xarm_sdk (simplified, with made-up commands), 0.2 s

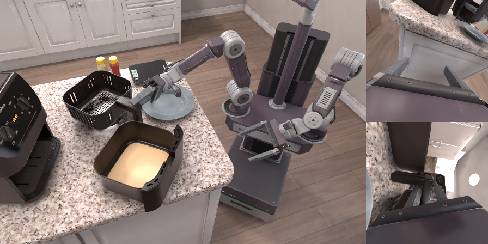R 526 -476 1030, 98 -21 1, 7 38 92, 38. L 371 -51 853, 45 -74 -50, -78 -60 18, 110. Camera 1104 11 1721, -62 -30 -73, -44 90 1
right.set_servo_cartesian([526.1, -475.8, 1030.3, 89.6, 22.5, 78.0])
right.set_gripper_position(297)
left.set_servo_cartesian([370.6, -51.4, 852.8, 160.2, -58.0, -35.7])
left.set_gripper_position(850)

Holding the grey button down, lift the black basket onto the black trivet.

right.set_servo_cartesian([525.4, -476.4, 1023.1, 89.1, 23.9, 77.9])
right.set_gripper_position(257)
left.set_servo_cartesian([370.5, -51.2, 852.6, 160.1, -58.1, -35.6])
